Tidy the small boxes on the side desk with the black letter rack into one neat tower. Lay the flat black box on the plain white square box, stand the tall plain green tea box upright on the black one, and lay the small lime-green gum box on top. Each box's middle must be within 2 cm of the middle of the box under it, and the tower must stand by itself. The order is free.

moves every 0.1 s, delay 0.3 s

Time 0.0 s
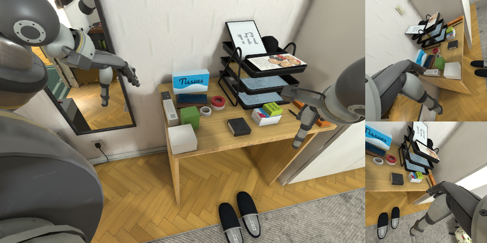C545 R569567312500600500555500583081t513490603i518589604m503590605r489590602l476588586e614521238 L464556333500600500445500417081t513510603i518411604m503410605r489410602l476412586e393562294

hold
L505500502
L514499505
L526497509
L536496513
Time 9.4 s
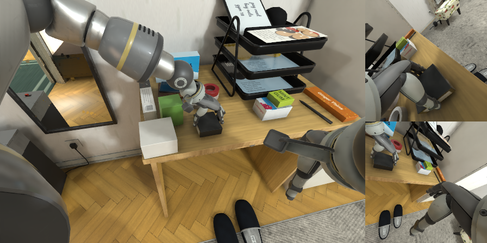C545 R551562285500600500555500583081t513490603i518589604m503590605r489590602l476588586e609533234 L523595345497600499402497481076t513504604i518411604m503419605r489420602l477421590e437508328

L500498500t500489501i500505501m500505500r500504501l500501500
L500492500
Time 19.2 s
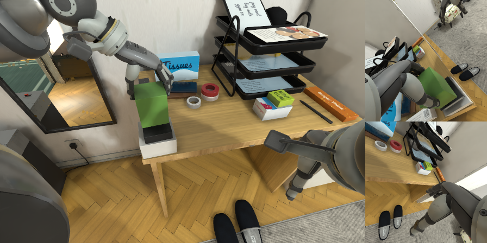C545 R550562285500600500555500583081t513490603i518589604m503590605r489590602l476588586e609533233 L483553327497600500404497473065t513499605i517422605m503421605r490422602l477426592e389525299

L500506500
hold
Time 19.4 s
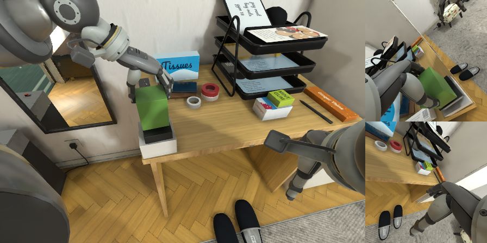C545 R550562285500600500555500583081t513490603i518589604m503590605r489590602l476588586e609533233 L483556328497600500403497474065t513499605i517422605m503421605r490422602l477426592e389526299

L500501500
Ll500497499
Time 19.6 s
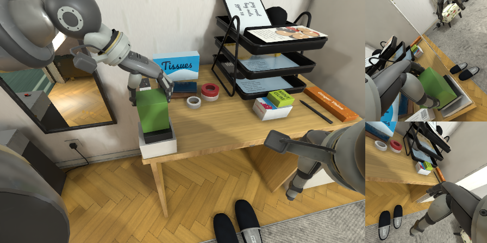C545 R550562285500600500555500583081t513490603i518589604m503590605r489590602l476588586e609533233 L483557328498600500403497474065t513499605i517422605m503421605r490422602l477426592e388527299

hold
R501500501t500502501i500498501m500498500r500498500l500499501 Lt500491501i500506501m500501500r500502500
R506500510500502501500t500504501m500499500r500497500l500498501e502491498 L500500500t500497500i500502500r500501500l501500500
R511500520501504501500t500513503i500493502m500496501e503483497 Lt500501500i500499500m500499500r500499500l500501500
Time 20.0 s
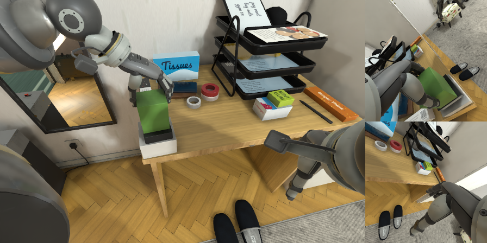C545 R550562285500600500555500583081t513490603i518589604m503590605r489590602l476588586e609533233 L483558328498600500403498474065t513499605i517422605m503421605r490422602l476425592e388527299

R517500530503506502500t500501500i500499500m500498500e502479497 Ll500499500
R521499538504508503500e500487500 L500499500i500499500m500499500r500499500
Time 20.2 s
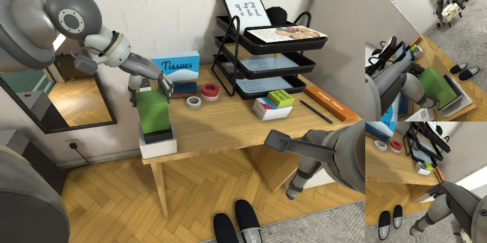C545 R551562285500600500556500583081t513491604i518588605m503589605r489589602l476587586e609533233 L483558328498600500403498474066t513500605i518422606m503421605r490421602l476425592e388527299

R525499543504510504500t500494499e497498504 Lt500501500i500499500m500498500r500499500l500497499
R526500546505512504500i500501500e495503509 L500499500t500503500i500497500m500497500r500497500l500496499
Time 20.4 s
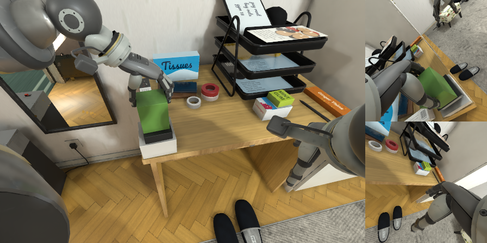C545 R554562291499600501559500581076t513497605i518584606m503587606r490587602l476586587e610530233 L483558328498600500403498474068t513501604i518421605m503420605r490421602l476426592e388527299

R526500546506513504500t500499500 L499491500t500507500i500494500m500493500r500493500l500492497
R526501546506514504500 L498482500t500508499i500492499m500492500l501491496
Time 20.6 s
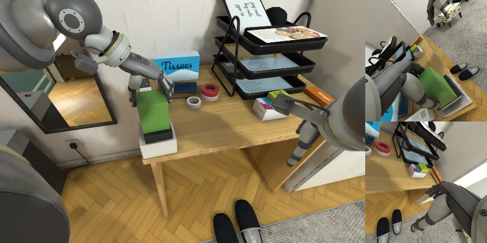C545 R559562300496600504564499577079t513494604i518586605m503586605r490587602l476586587e610526233 L483558328497600500403497474069t513501604i518420605m503420605r490420602l476425592e388527299

R526500546506515505500 L491472500r500494500l501492496
R525501546506515505500 L480468499r500496500l500494497
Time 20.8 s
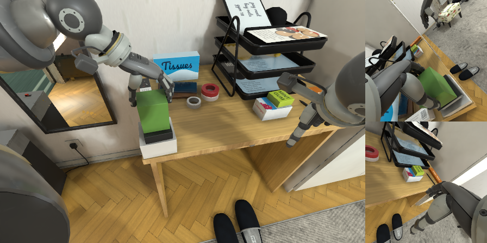C545 R565562310494599508571499570081t513492604i518587605m503586605r490587602l476586587e609527235 L483557328497600499403497474074t513504604i518418605m503417605r490418602l476423591e388527299

R524502547506514504500 L466474499
R524504548506513504500 L455483498e494542484
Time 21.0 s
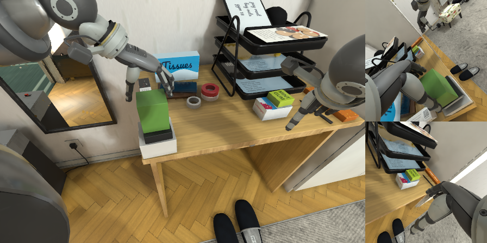C545 R570562320491599513579499562081t513492604i518587605m503586605r490587602l476586587e607528238 L482552328497600500403497474081t513509604i518412605m503412605r490413602l477417588e388526299

R522506548506513504500 L449490498
R520509548505512504500 L447495498
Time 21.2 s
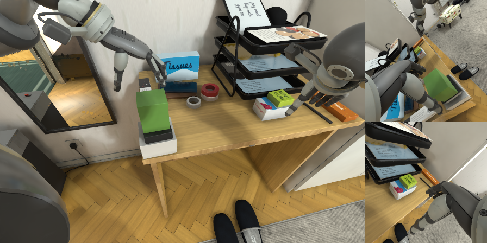C545 R576562331489598518585499553081t513492604i518586605m503586605r490587602l476586587e605529242 L476545328498600500403498474081t513511603i518411604m503410605r490410602l477413586e388529298

R515512545505511503500 L450497498
R510515540504509503500 L455499498e499521484
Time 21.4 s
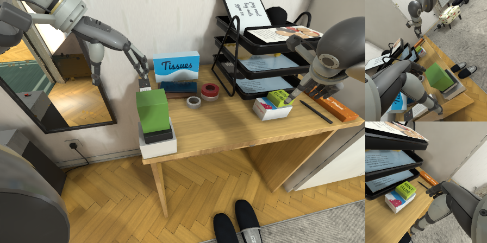C545 R581563341488597523590500544081t513492604i518586605m503586605r490587602l476586587e601530247 L466542327498600500403498474081t513511603i518411604m503410605r490410602l476412586e386538294

R505516531503505502500 L464499498e495509484
R501514521502502500500 L474499499e494502487
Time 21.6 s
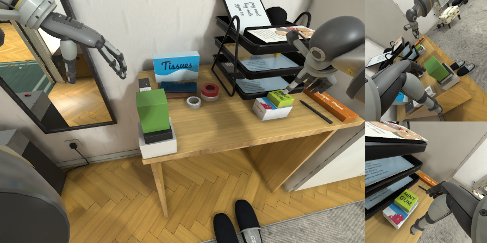C545 R586565352488595528593502536081t513492604i518586605m503586605r490587602l476586587e595531253 L454541327498600500403498474081t513511603i518411604m503410605r490410602l476412586e386548290

R499509511 L486499500e496499493
R499503504500501500500
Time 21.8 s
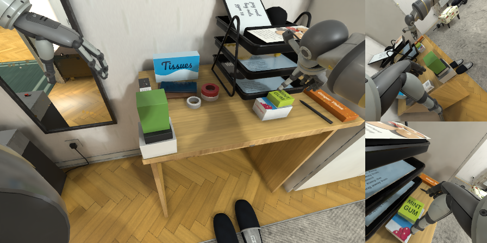C545 R588569360487594531595503530081t513492604i518586605m503586605r490587602l476586587e588532260 L445541326498600500403498474081t513511603i518411604m503410605r490410602l476412586e386553287

hold
hold
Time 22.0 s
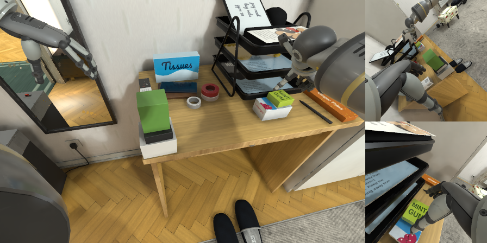C545 R588572364488594532596503529081t513492604i518586605m503586605r490587602l476586587e583533263 L440541326498600500403498474081t513511603i518411604m503410605r490410602l476412586e385554284

R499507500501499500500t500502500i500499500m500498500r500498500l500501500
R499515501t500503501m500499500l500499501
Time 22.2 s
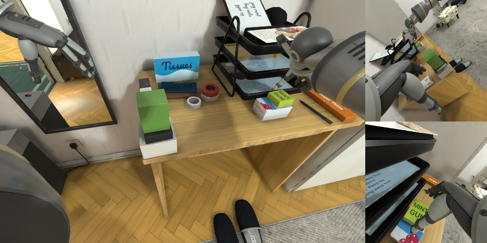C545 R588572364488594532596503528081t513492604i518586605m503586605r490587602l476586587e581533264 L440541326498600500403498474081t513511603i518411604m503410605r490410602l476412586e385554283

R499520501t500513502i500494501m500496500
R498520501t500502500i500499500m500499500l500499500
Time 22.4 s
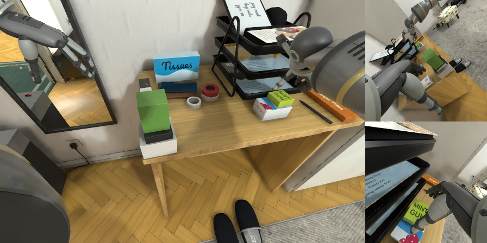C545 R588572364488594532596503529081t513492604i518586605m503586605r490587602l476586587e581533264 L440541326498600500403498474081t513511603i518411604m503410605r490410602l476412586e385554283

R499517500t500498499l500499501
R500513499t500494499
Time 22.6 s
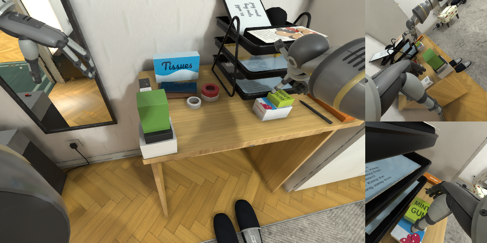C545 R587576365488594532596503529078t513495605i518585605m503585605r490585602l476586587e581535264 L440541326497600500403497474081t513511603i518411604m503410605r490410602l476412586e385554284

hold
R500502500
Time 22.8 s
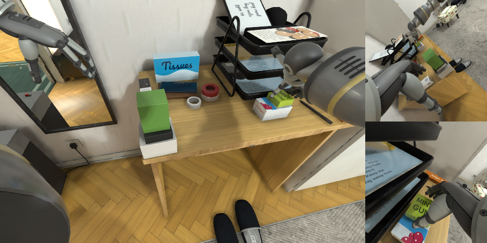C545 R587581365488594532596503529071t513499605i518583606m503584605r490585602l477584588e580537264 L440541326497600500403497474081t513511603i518411604m503410605r490410602l476412586e385554284

hold
hold
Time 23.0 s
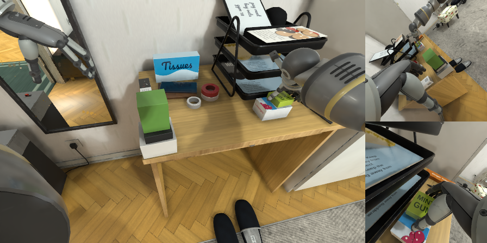C545 R587583364487594532596503529076t512495605i518584605m503584605r490585602l476584588e580538264 L440541326497600500403497474081t513511603i518411604m503410605r490410602l476412586e385554284

Rt500501500i500498500m500498500r500498500
Rt500505500i500495500m500495500r500495500l500498501
Rt500508500i500492500m500492500r500492500l501495502
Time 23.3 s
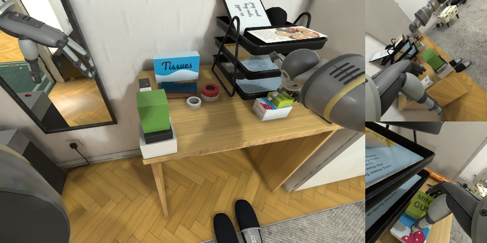C545 R587583365488594532596503529077t513494605i518584605m503584605r490585602l476584588e580539264 L440541326497600500403497474081t513511603i518411604m503410605r490410602l476412586e385554284

Rt500510500i500491500m500490500r500490500l501492503
Rt500510500i500490500m500489500r500490500l500493503
Rt500508500i500496500m500495500r500495500l500492502
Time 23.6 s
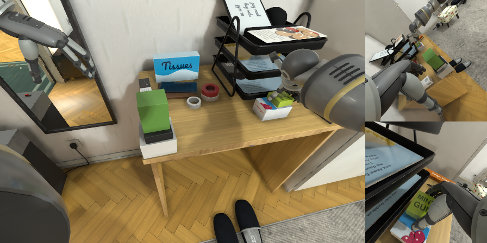C545 R587583365488594532596503529070t513498605i518580606m503581605r490581602l476583588e580539264 L440541326497600500403497474081t513511603i518411604m503410605r490410602l476412586e385554284

Rt500501500i500501500m500501500r500499500
Rt500507500i500499500m500501500
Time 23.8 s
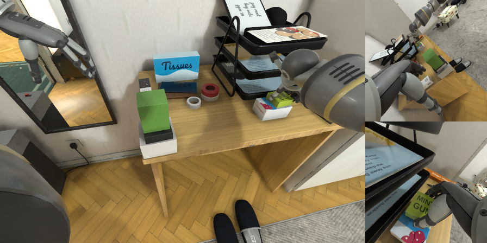C545 R587583365487594532596503529058t513504605i518574605m503574605r490575602l477578591e580539264 L440541326497600500403497474081t513511603i518411604m503410605r490410602l476412586e385554284

Rt500512500i500495500m500498500r500499500
Ri500494500
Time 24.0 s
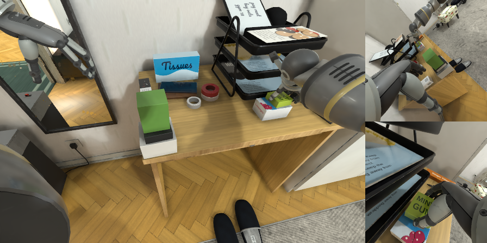C545 R587583365487594532596503529057t513504605i518573605m503573605r490573602l477572592e580539264 L440541326497600500403497474081t513511603i518411604m503410605r490410602l476412586e385554284

Rt499512500i500493500m500495500l500499500
R500498500m500495499
R500496500
R499489500
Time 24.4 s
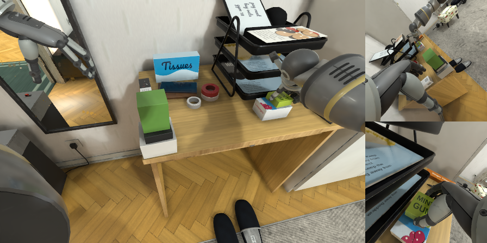C545 R587583365488594532596503529056t513505605i518574605m503574606r490573602l477571592e580539264 L440541326497600500403497474081t513511603i518411604m503410605r490410602l476412586e385554284

R498481499500499499500m500496500
R493470497500496499500
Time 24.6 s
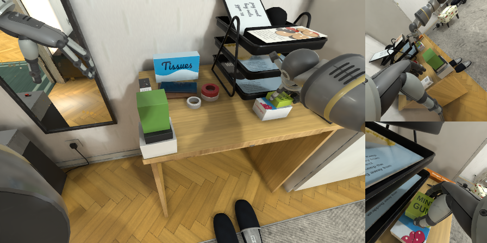C545 R587583365488594532596503529055t513505605i518573605m503573606r489573602l477570592e580538264 L440541326497600500403497474081t513511603i518411604m503410605r490410602l476412586e385554284

R487463495500493500500
R477462492500489501500
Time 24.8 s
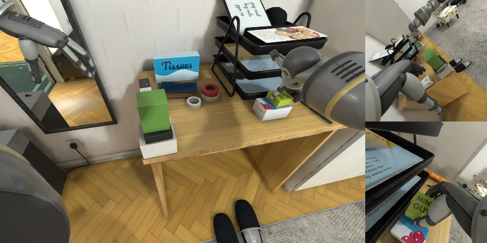C545 R587581365488594532596503529055t512505605i518573605m503573605r489573602l477570592e580537264 L440541326497600500403497474081t513511603i518411604m503410605r490410602l476412586e385554283

R469465489500485500500
R464471487500483500500
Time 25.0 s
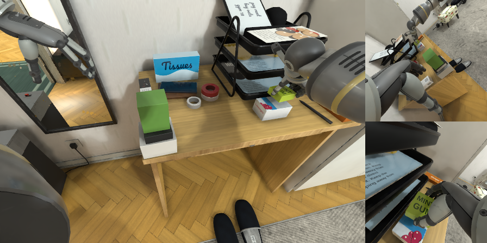C545 R586575364488594532595502532055t512505605i518573605m503573605r489573602l477570592e582535263 L440541326497600500403497474081t513511603i518411604m503410605r490410602l476412586e385554283

R461477486500482500500
R460483486499482500500
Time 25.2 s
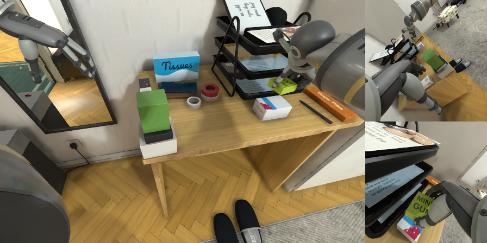C545 R581566363485594531592502539055t512505605i518573605m503573605r489573602l477570592e585531262 L440541326498600500403498474081t513511603i518411604m503410605r490410602l476412586e385554284

R462486486499482500500
R462489487500482501500
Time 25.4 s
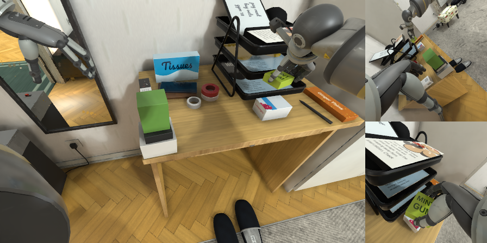C545 R573559360481594529586502551055t512505605i518573605m503573605r489573602l477570592e588528260 L440541326498600500403497474081t513511603i518411604m503410605r490410602l476412586e385554284

R463491487500482501500
R463493487500483500500
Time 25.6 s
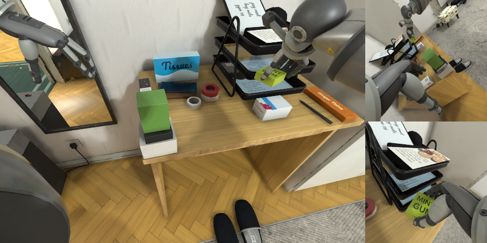C545 R564555356477594526578502562055t512505605i518573605m503573605r489573602l477570592e589527259 L440541326497600500403497474081t513511603i518411604m503410605r490410602l476412586e385554284

R463494487500483500500
R463494488500482500500
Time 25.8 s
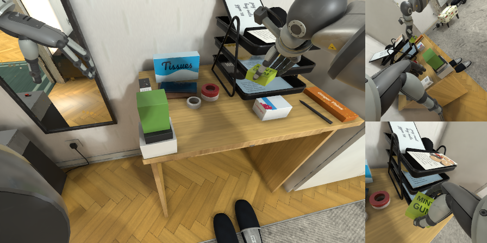C545 R555553353474594523569502572055t512505605i518573605m503573605r489573602l477570592e590526258 L440541326497600500403497474081t513511603i518411604m503410605r490410602l476412586e385554284

R463494488500482500500
R463494487500482501500e494503505
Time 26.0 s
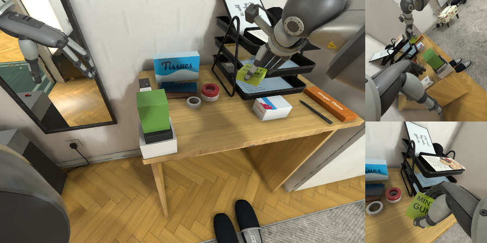C545 R547551350471594519559502581055t512505605i518573605m503573605r489573602l477570592e590526258 L440541326497600500403497474081t513511603i518411604m503410605r490410602l476412586e385554284

R463493487500482501500e493503506
R462494487500482500500
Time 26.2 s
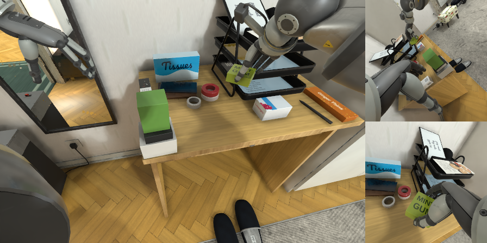C545 R539550348469594515547502588055t512505605i518573605m503573605r489573602l477570592e589526259 L440541326497600500403497474081t513511603i518411604m503410605r490410602l476412586e385554284

R461493487500482500500
R458493486500482500500
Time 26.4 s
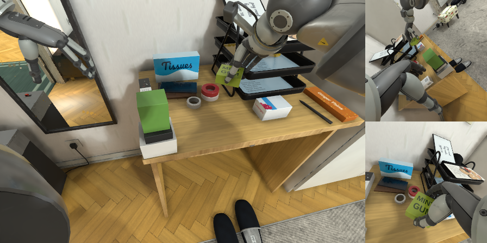C545 R530549345467594511535502594055t512505605i518573605m503573605r489573602l477570592e588526260 L440541326498600500403497474081t513511603i518411604m503410605r490410602l476412586e385554284

R458493486499483500500
R455494485499483500500
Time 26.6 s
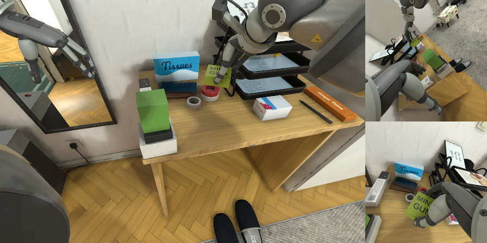C545 R522547342466594506522502598055t512505605i518573605m503573605r489573602l477570592e586526261 L440541326497600500403497474081t513511603i518411604m503410605r490410602l476412586e385554283

R454494484500483500500
R456495485500485500500t501512499
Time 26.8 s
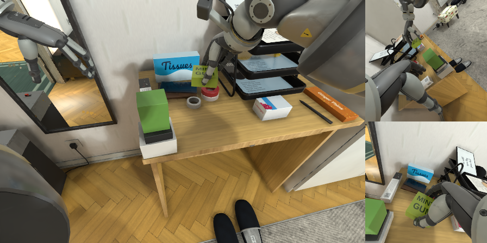C545 R513546338465594501508502600055t512505605i518573605m503573605r489573602l477570592e583526263 L440541326497600500403497474081t513511603i518411604m503410605r490410602l476412586e385554284

R461498487500488501500e483486509
R470502490500493501500e489480505
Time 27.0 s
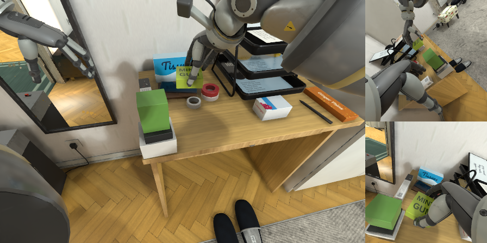C545 R503544335466594496495503600055t512505605i518573605m503573605r489573602l477570592e579525266 L440541326497600500403497474081t513511603i518411604m503410605r490410602l476412586e385554284

R479504492500497500500e492484502
R489503496e495492501
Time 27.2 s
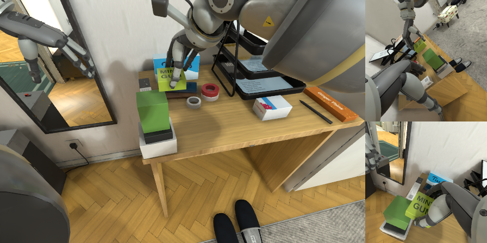C545 R493543332467594492483502599055t513505605i518573605m503573605r489573602l477570592e575524268 L440541326497600500403497474081t513511603i518411604m503410605r490410602l476412586e385554284

Re499497500
L500501500
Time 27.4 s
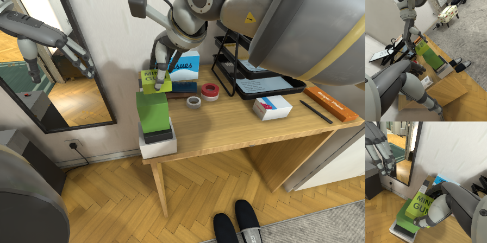C545 R486543329467594490477502597055t513505605i518573605m503573605r489573602l477570592e572520269 L440540326497600500403497474081t513511603i518411604m503410605r490410602l476412586e385554283

R501500500
R500500500500499500500
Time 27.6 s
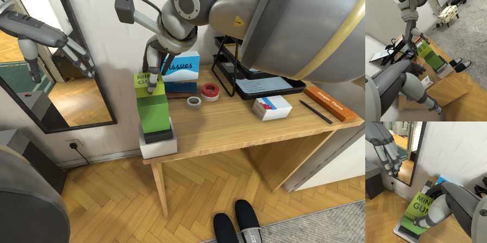C545 R483544328467594490476502597055t513505605i518573605m503573605r489573602l477570592e571518270 L440541326498600500403498474081t513511603i518411604m503410605r490410602l476412586e385554284

R500505500
R499510501500499500500e500498500
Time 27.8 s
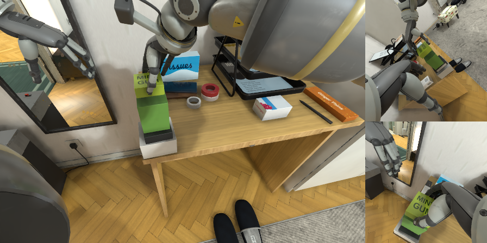C545 R483544328467594490476502597055t513505605i518573605m503573605r489573602l477570592e571518270 L440541326497600500403497474081t513511603i518411604m503410605r490410602l476412586e385554283

R499512501e501496499
R499511501e501496499
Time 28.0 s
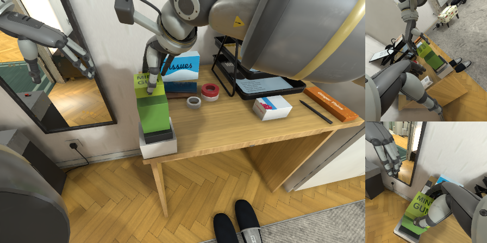C545 R483544328467594490476502597055t513505605i518573605m503573605r489573602l477570592e571518270 L440541326498600500403498474081t513511603i518411604m503410605r490410602l476412586e385554283

R500509500e501496499
R501507500e501496499
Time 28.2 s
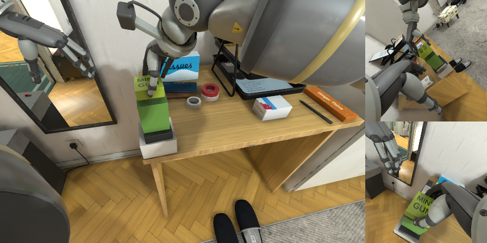C545 R483547328467594489475502597055t513505605i518573605m503573605r489573602l477570592e571518270 L440541326497600500403497474081t513511603i518411604m503410605r490410602l476412586e385554283

Re500497500
R500501500
